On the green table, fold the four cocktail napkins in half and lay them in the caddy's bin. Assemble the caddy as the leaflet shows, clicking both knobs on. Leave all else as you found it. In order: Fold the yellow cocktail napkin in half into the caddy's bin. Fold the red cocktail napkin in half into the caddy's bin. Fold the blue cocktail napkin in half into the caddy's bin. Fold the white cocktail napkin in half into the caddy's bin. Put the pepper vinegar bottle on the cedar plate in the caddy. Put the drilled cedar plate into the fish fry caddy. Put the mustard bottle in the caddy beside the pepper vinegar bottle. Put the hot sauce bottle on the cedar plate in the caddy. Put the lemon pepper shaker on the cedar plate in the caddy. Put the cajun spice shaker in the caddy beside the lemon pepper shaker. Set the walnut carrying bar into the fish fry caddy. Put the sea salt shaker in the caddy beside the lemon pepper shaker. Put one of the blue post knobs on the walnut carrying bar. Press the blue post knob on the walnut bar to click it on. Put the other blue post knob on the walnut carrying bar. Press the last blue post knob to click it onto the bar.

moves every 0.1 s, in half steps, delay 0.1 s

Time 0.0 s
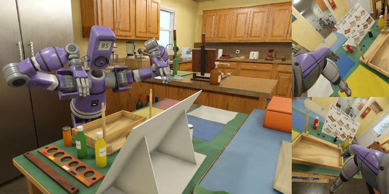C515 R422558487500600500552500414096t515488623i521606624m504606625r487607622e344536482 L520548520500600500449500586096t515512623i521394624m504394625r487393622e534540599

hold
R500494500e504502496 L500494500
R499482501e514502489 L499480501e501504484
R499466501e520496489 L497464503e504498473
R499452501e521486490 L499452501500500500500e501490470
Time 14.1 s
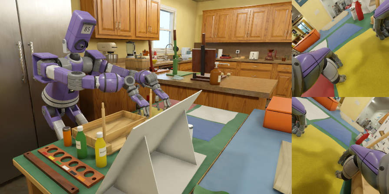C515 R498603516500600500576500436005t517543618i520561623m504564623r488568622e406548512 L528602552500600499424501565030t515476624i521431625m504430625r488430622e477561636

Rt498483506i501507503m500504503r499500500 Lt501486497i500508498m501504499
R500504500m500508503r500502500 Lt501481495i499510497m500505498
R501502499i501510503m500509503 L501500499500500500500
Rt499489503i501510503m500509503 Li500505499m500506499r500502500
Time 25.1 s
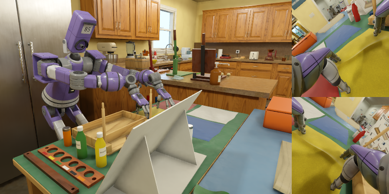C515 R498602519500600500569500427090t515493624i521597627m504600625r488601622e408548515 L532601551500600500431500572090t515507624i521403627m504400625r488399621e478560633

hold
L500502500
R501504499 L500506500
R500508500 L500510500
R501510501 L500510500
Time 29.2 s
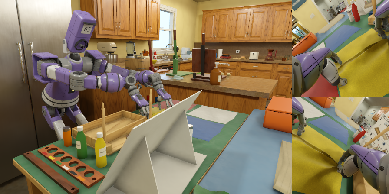C515 R498603518501600499569499428010t517547616i520560622m504585624r488577622e408549515 L532602551500600499431501572043t516474623i521428624m504401625r488419622e477560633

R497510503503500503500t501509497i500487497m500488499r500493500 Lt503473490i500516496m500518499r500502500
Rt501511496i500486496m500490499r500494500 Lt501486495i500512497m500519499r500508500
Rt501512495i500484495m500493499r500495500 Lt500493498i500509498m500518499r500509500
R500510503t501513494i499483494m500495499r500495500 Lt500492497i500511497m500514499r500508500
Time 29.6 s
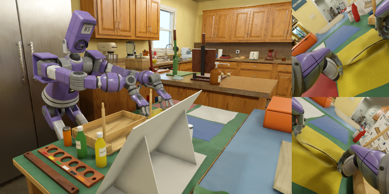C515 R498602518501600500569499427003t518548618i521560624m504572623r488568622e408549515 L532603551501600499431501572009t518452616i521439622m504416624r488424622e477560633

Rt501514494i499482494m500496500r500496500 Lt501490497i500513497m500511500r500506500
Rt501515493i499481493m500497500r500496500 Lt501489496i499514496m500508499r500505500
Rm500497500 Lt501488495i499515496m500506500r500505500
Rt501516492i499479493m500497500r500497500 Lt501486493i499517494m500505499r500505500
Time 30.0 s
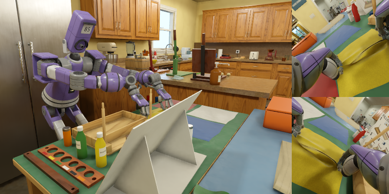C515 R498602518501600500569500427000t517548619i521559624m504567623r488564622e408548515 L532602551500600499431501572003t518451618i520439624m504427623r488431622e477560633

Lt501485493i500518494r500504500
Rt502517491m500498500r500498500 Li500518493m500504499r500503500
Rt503518491i501478491m500498500r500497500 Lt501484492i499519493r500502500
Ri501477491m500498500 Lt501483492i498520493m500504500r500502500
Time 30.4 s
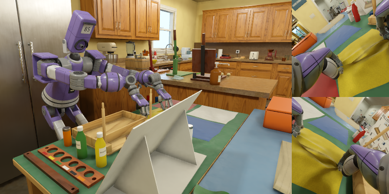C515 R498602518501600500569499427000t515549619i519559625m504564623r488561622e408548515 L532602551500600499431501572001t518451619i522440625m504430623r488435622e477560634

Rt504519491m500498500r500497500 Lr500502500
Rt502519490i498476490m500498499 Lt502482491i499521492m500503499r500502500
Rt500520489m500498499r500498500 Lt502481490i500522491m500504499r500503500
Rt500521489i494476490m500498500r500498500
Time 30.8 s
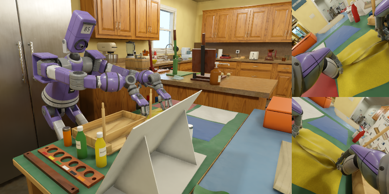C515 R498602518501600500569499427000t518549620i523558626m504562622r488558622e408548515 L531602551500600499431501572000t516451619i519440625m504432623r488438622e477560633

hold
Lt501480489
Rt501522488i496474489m500498500r500498500 Lt501480489
hold
Rt501523487 Li498523491m501503499
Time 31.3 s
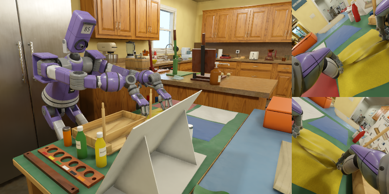C515 R498601518501600500569499427000t518549621i522557627m504560622r488556622e408548515 L532602551500600499431501572000t518451620i522440626m504433623r488439622e477560634

Ri498473488m500498499r500499500 Lr500501500
Rt503524486i498473488r500499500 Lm500504499
Lt500479489
Lr500501500
Lt500478488i495523490
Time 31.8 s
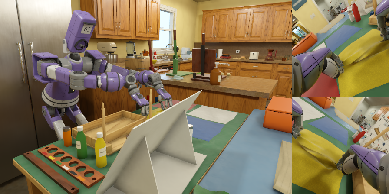C515 R498601518501600500569499427000t517548621i521557627m504558622r488554622e408548515 L532602552501600499430501572000t520452620i524440626m504434623r488441622e477560634

Lm500503499
hold
R496518501
R497516503 L499512499
R499514501t503525486 L499510499
L499508499
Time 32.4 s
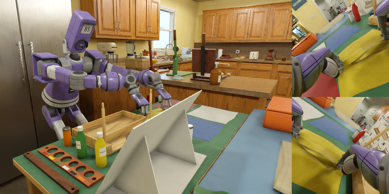C515 R498601518501600500569499427000t517548621i521557627m504558622r488554622e408548515 L532602552500600499431501572000t520452620i524440626m504434623r488441622e477560634

R499512501
R499510501 L499504499
R499508501 L499502499t500478488
R497504503r500499500 L499498499m501504499r500501500
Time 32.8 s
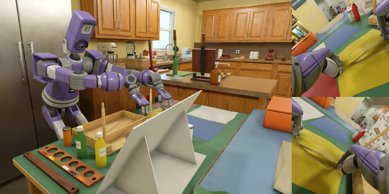C515 R498601518500600500569500427000t517549621i521557627m504558622r488554622e408548515 L532602552500600500431500572000t520452620i524440626m504434623r488441622e477560634

R497498503 L499492499i495524490
R499492501 L499486499
R499484501 L500480500t499478488m500503499
R500476500t503522487 L500476500t500478488r500501500
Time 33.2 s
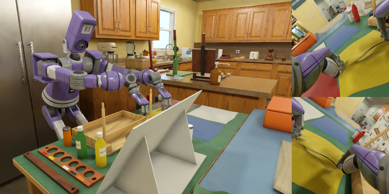C515 R498599519500600500569500428000t513553619i521551626m504559622r488553622e408547515 L532599551500600500431500572000t515446618i527445625m505436623r488442622e478559633

R500474500 L500474500m500503499
R500478500t507518489i498481491 L500476500t506486492r500501500
R500486500t503489506i500499500m500501503r500495500 L501486501i494514494
Rt503491506i500498500r500494500
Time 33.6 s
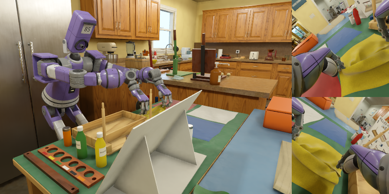C515 R498595519500600500569500428000t512553620i521549625m504560623r488552622e408545514 L532595551500600500431500572000t513443617i525451623m504433624r488443622e478557633

R500500500t503490505i500501501m500499503r500499499
Rm501496500 Lt506486492m500507498r500501500
R500500500m500495500 L500500500
Rm500494500
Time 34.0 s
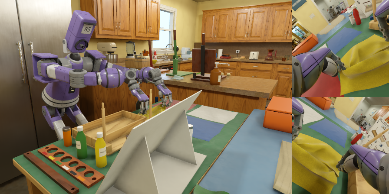C515 R498595519500600500569501428000t511546623i521549625m504558625r488551621e408545514 L532595551500600500431500572000t513443617i526453623m504433624r488443622e478557633

Rm500495500 Lt506485491
Rt504497501m500494500 Lm500508497
Rt504505498i500498499m500497498 Lt506487492i494510495
Rt505514494i500493497m501495497 Lt504501501i495496501m501512493r500504498
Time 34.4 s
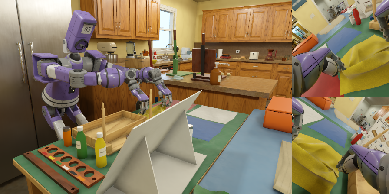C515 R498594519500600500569501428000t511544624i521548625m504554626r488551621e408545514 L532595551500600500431500572000t513442617i526453623m504433624r488444622e478557633

Rt505518492i500492496m501494496 Lt503527509i495473506m502523476r502515485
Rt506524488i499489494m501492496 Lt501553509i494452503m502525460r503519465
Rt506525486i499490494m500491495 Lt499556506i495452499m502518457r501512456
Ri498491495 Lt502540499i496469495m501504476r500500464
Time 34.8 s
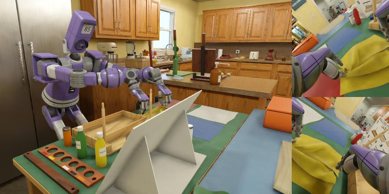C515 R498595519500600500569501428000t511549622i521543623m504555626r488551621e408545514 L532595551500600500431500572038t513487627i519410628m506457586r490464587e478557633

Rt506525486i500490494 Lt503523497i496485496m500499489r500496480
Rt509526485i503490494 Lt503514497m500500495r500498491
Rt509525485i504491494 Li498497499
Rt508521488i503493497m501490496
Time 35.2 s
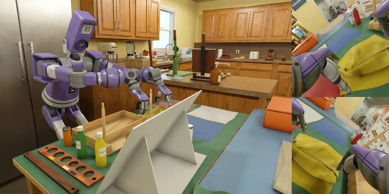C515 R498595519500600500569501428000t509551620i519540621m502557626r488551621e408545514 L532595551500600500431500572070t515511623i516395624m506457574r490460566e478557633

Rt506516491i504498500m501494497
Rt503504498i505510505m502491492r500497498
Rt498476506i503536508m503486478r502487485
Rt499451506i500555504m503487462r503483464
